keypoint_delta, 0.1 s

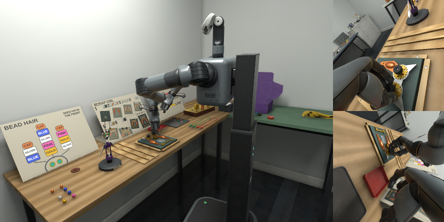R -31 460 1585, -39 90 20, -41 3 -91, 29, tips 17 15 108, 27 77 109, 6 44 74, -13 40 67. L -108 522 1313, 0 100 0, -19 0 98, 18, tips 16 -30 123, 25 -65 124, 6 -65 124, -14 -43 56. Base. Camera 1378, -1 28 96, 100 4 0

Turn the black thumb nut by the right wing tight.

R499500500499500495503499503t500500500i500500500m500499499r500500500 L500500500501501504498500495t501500500i500498500m500498500r500500500
